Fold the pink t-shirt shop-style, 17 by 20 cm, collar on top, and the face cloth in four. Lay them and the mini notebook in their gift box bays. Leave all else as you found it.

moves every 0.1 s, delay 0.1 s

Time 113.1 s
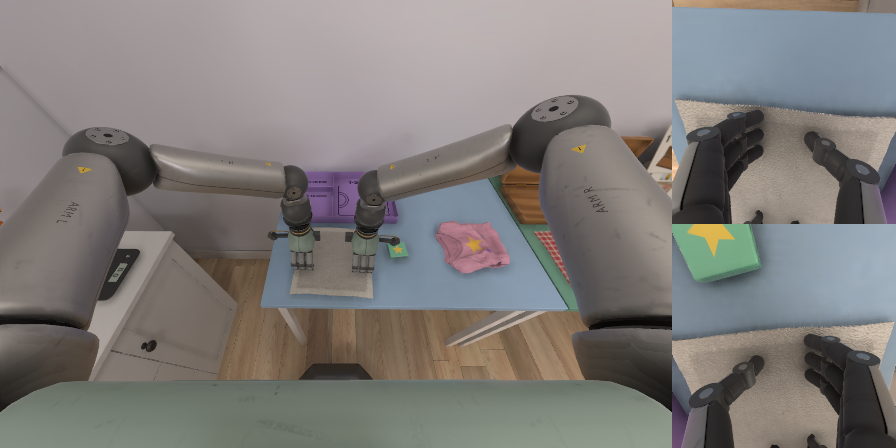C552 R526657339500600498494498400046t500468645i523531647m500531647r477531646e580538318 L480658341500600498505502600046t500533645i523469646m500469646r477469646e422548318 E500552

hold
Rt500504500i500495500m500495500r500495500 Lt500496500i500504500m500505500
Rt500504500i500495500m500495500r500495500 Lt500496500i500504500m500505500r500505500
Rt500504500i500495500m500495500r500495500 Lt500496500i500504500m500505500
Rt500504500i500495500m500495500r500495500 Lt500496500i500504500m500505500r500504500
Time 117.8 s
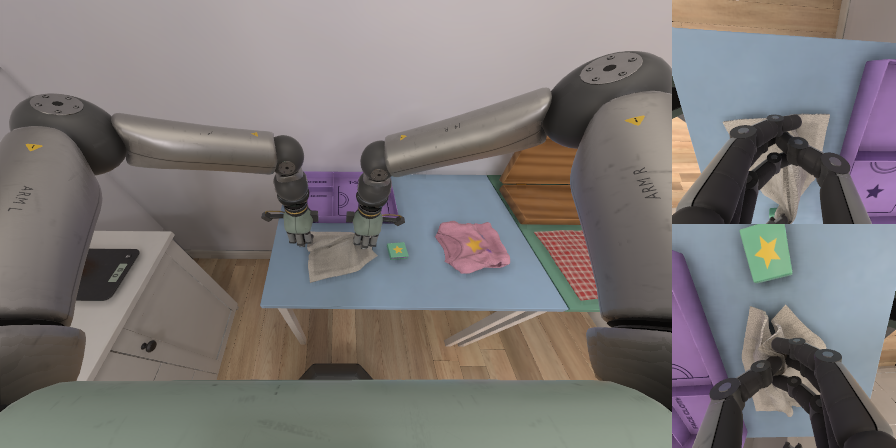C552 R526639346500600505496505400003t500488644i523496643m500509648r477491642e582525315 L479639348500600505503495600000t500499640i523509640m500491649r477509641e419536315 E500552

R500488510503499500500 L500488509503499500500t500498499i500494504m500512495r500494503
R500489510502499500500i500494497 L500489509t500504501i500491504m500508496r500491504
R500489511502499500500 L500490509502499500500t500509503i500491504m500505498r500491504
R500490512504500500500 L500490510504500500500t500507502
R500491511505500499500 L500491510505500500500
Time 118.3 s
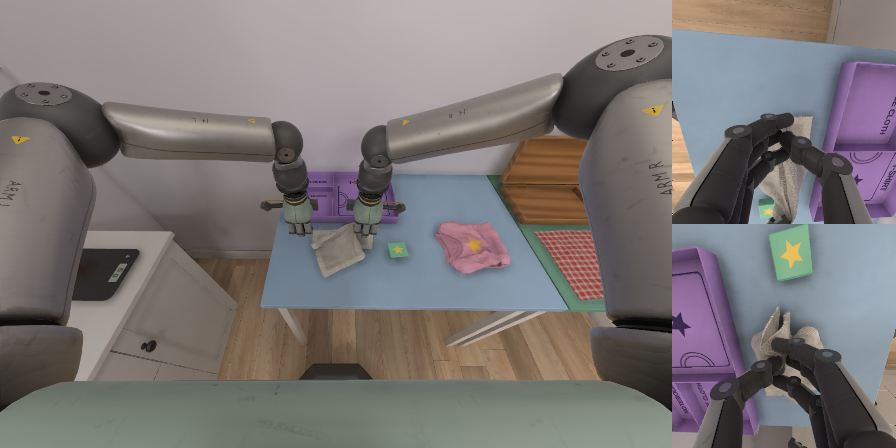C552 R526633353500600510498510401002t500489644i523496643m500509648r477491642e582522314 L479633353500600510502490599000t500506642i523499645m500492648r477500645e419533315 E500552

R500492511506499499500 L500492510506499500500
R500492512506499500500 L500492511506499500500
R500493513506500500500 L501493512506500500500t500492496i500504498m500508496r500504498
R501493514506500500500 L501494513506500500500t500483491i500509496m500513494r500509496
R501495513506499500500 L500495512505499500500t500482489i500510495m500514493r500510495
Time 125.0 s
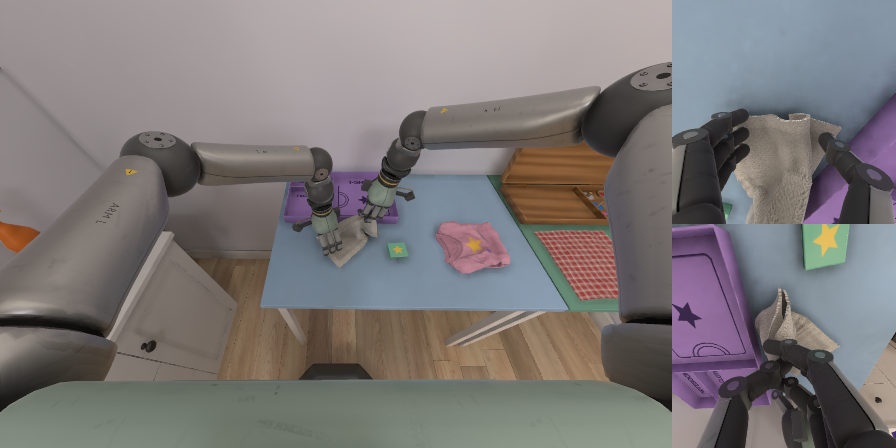C552 R529632363475597500500500400000t500500640i523487640m500511651r477487640e594527312 L496656356504600500461502592080t500550645i523452647m500452647r477452647e437552320 E500552

L500506499
L499504499
L499502499
hold
hold
hold
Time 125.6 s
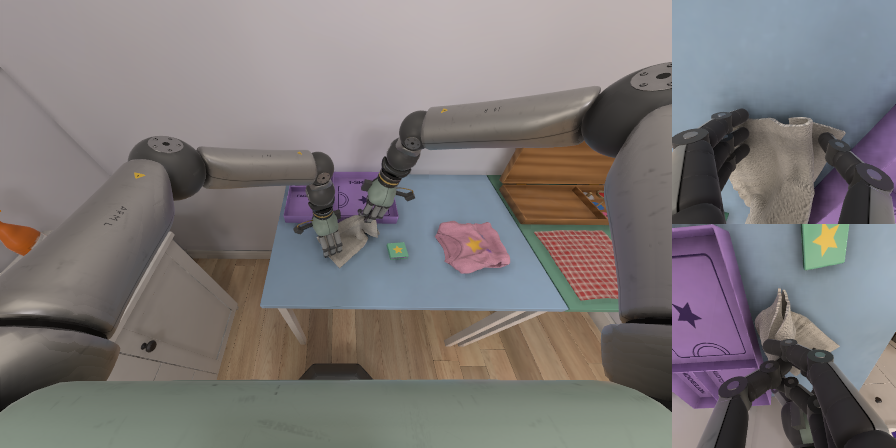C552 R529632363474597500500500400000t500500640i523487640m500511651r477487640e594527312 L496658356504600500461501592080t500550645i523452647m500452647r477452647e438553320 E500552

L500500498t500502501i500498500m500499500r500499500
L500500496t500506501i500495500m500494500r500495500
L501500495t500511500i500491500m500490499r500492500
L501500495t500515499i500489500m500485499r500489500
L500500496t500520498i500488500m500482499r500488500
L500500496t500520497i500488500m500481498r500488500
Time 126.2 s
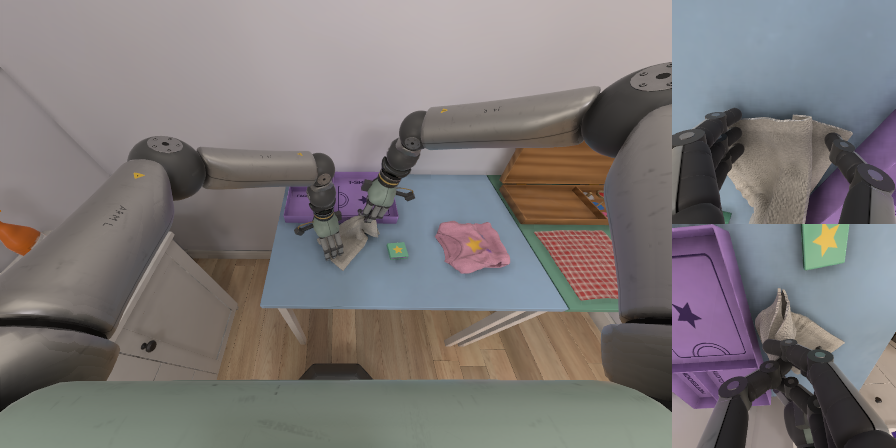C552 R529632363474597500500500400000t500500640i523487640m500511651r477487640e594527312 L497658355503600500461501592107t500562645i523441647m500438646r477441647e438553320 E500552

L500500496t500518497i500490500m500487499r500490500
L501500495i500493501m500494501r500488500
L501500495t500503501i500493500r500493500
L501499496i500495500r500495500
L501499496t500495503
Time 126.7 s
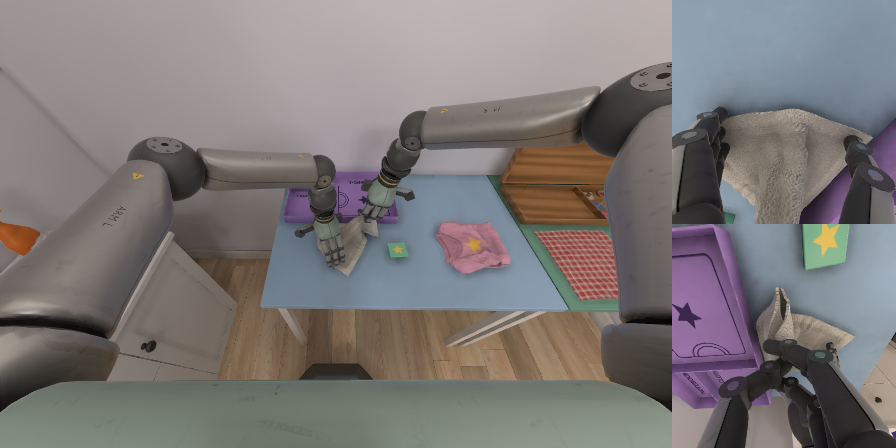C552 R529632363475597500500500400000t500500640i523487640m500511651r477487640e594527312 L497658353504600500461501592126t500578643i523427647m500425646r477427647e438553320 E500552

L501499496t500494503
L500500496t500493503
L500500496t500494503
L501500495
L501500495t500495502
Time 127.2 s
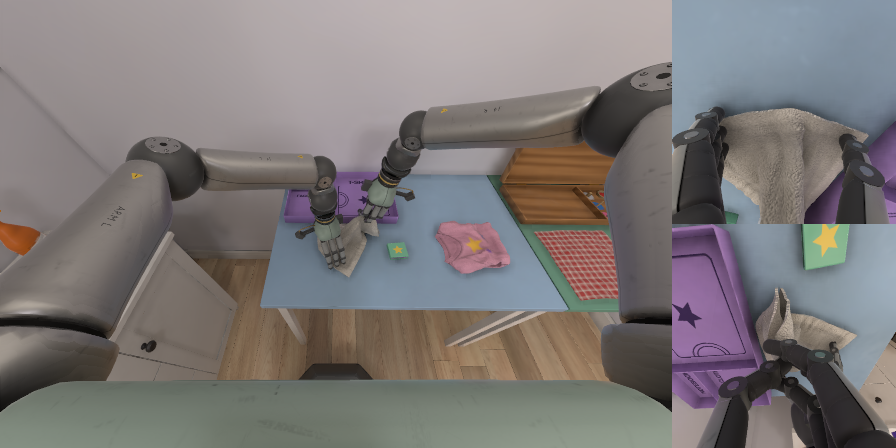C552 R529632363475597500500500400000t500500640i523487640m500511651r477487640e594527312 L498658352503600501461501592126t500574645i523426647m500426647r477426647e437553320 E500552

L501500495
L501500496
L501501497
Lt500498501
hold
Lt500498501
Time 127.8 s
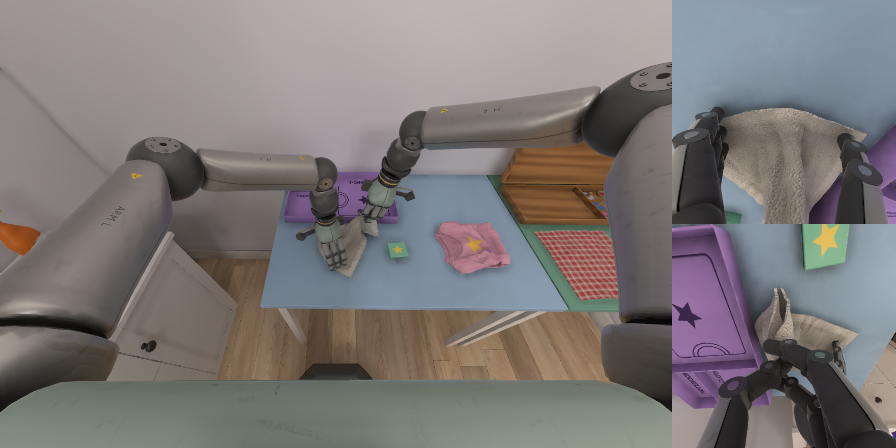C552 R529632363475597500500500400000t500500640i523487640m500511651r477487640e594527312 L498658351503600501461501592126t500573646i523426647m500426647r477426647e437553320 E500552

L500500498t500498500i500502500m500502500r500502500
L500499498t500496500i500505500m500505500r500505500
L500497498t500493499i500508500m500508500r500508500
L500494498t500491499i500510499m500510499r500510499
L500492499t500491499i500511499m500511499r500511499
L499491499500499500500t500492499i500511499m500510499r500511499
L499491498t500493500i500510500m500510500r500510500
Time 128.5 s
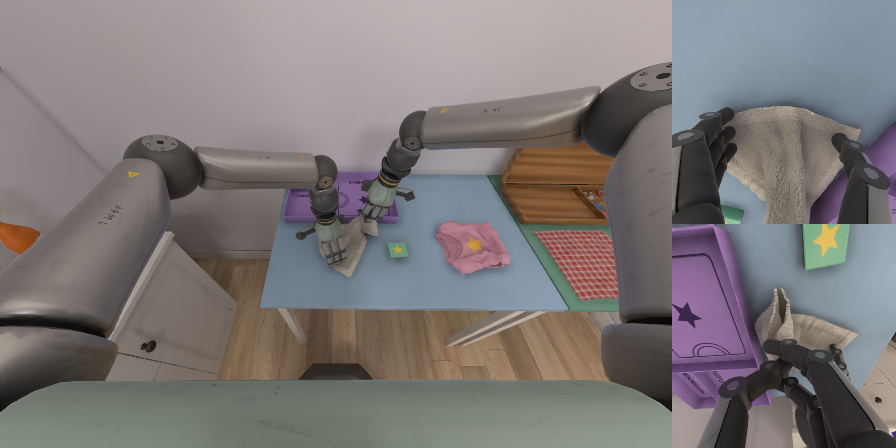C552 R529632363475597500500500400000t500500640i523487640m500511651r477487640e594527312 L498655350504600500461501592106t500563645i523440646m500440647r477440646e436552320 E500552

L500492498t500494500i500510500m500511500r500511500
L500493498t500493499i500511500m500512500r500511500
L499495498500499500500t500493499i500512500m500512500r500512500
L499496498t500492499i500511500m500511500r500506500
L500497498500498500500t500491500i500505500m500505500r500505500
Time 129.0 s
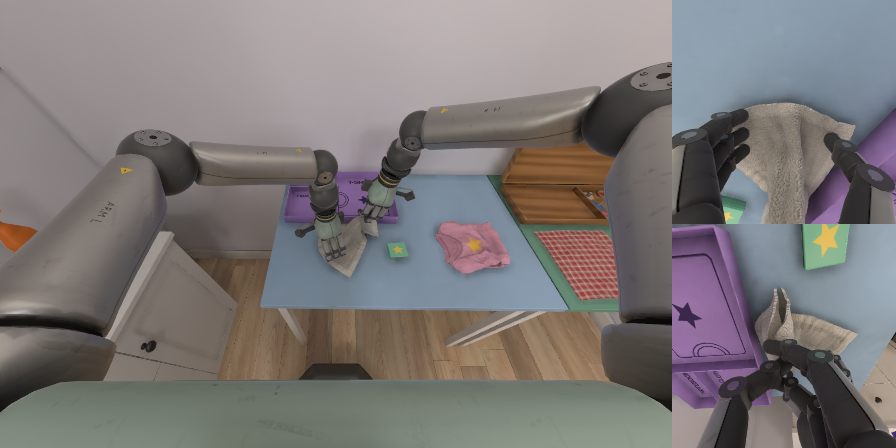C552 R529632363474597500500500400000t500500640i523487640m500511651r477487640e594527312 L498652350503600500459501591081t500554645i523455646m500455646r477455646e436550320 E500552

L500498497499497500500t500491500i500504500m500504500r500505500
L500499496499497500500t500490500r500504500e501498500
Re498501501 L500498496499498499500t500497500i500504500m500504500r500503500
L499498496499498500500t500486499i500509499m500510499r500509499e501501500
L500497496500498500500t500499500i500500501m500501500r500501500e500504500
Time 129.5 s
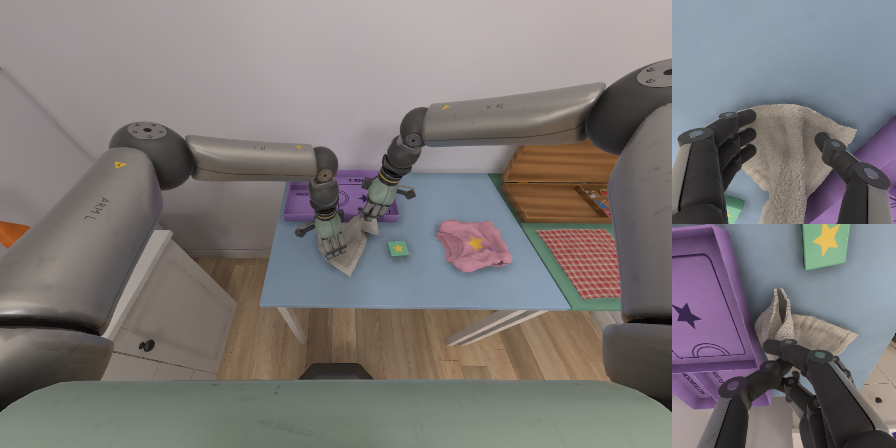C552 R529631363474597500500500400000t500500640i523487640m500511651r477487640e594526311 L499650348504600499456503590065t500544645i523461646m500461646r477461646e435548320 E500552

L499501494500498500500t500497500i500500501m500499500r500501500e500504501
L500498495500497499500i500496501m500495501r500496501
L500498494499497500500i500498500
L500499494499497500500
L500499494
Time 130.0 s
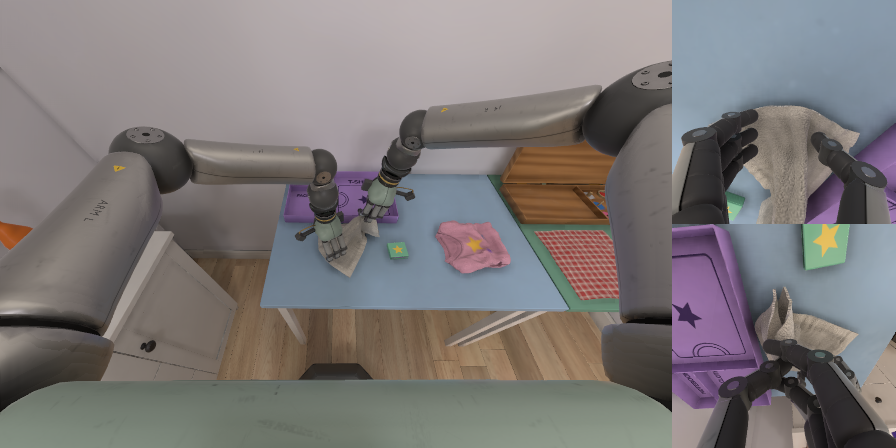C552 R529631363475597500500500400000t500500640i523487640m500511651r477487640e594527312 L499650346504600498451504587061t500541645i523462647m500461647r477461647e435549320 E500552

L500500494500498500500
L500500495
L500499496499499500500
hold
hold
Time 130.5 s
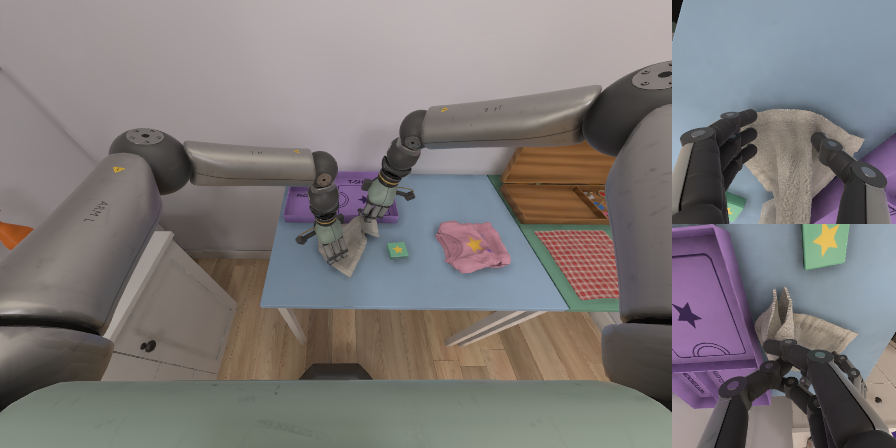C552 R529631363475597500500500400000t500500640i523487640m500511651r477487640e594527312 L499650344504600497449505586062t500541645i523461647m500461647r477461647e434550320 E500552

hold
L499501499
L499502499
L499504499
L499505500
L499506500
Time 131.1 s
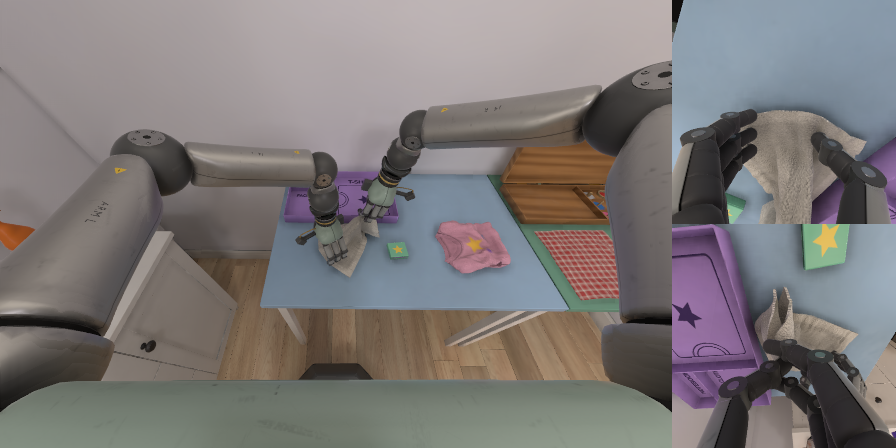C552 R529631363475597500500500400000t500500640i523487640m500511651r477487640e594527312 L499652344504600497449505586062t500541645i523461647m500461647r477461647e434550320 E500552

L499506500
L499506500
L499506499
L500506499
L500505500
